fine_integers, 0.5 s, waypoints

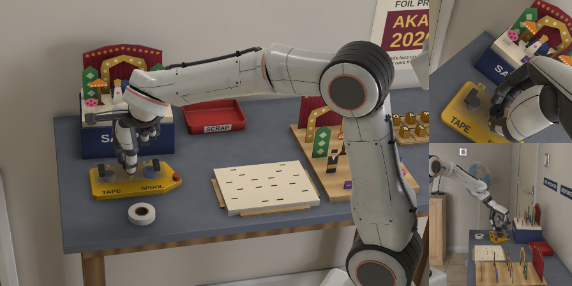R 666 -30 60, 0 0 -100, 74 -68 0, 20, tips 21 46 176, 34 87 178, 9 88 178, -14 57 89, -30 57 80. Camera -136 987 1025, 41 -71 -58, -85 -52 4
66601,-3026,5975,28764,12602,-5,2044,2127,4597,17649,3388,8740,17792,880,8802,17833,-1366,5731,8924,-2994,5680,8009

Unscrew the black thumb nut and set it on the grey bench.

66421,-3083,6174,25107,18970,60,382,2124,6180,17113,3214,7880,17515,886,7984,17531,-1373,5856,8141,-2993,5879,7398
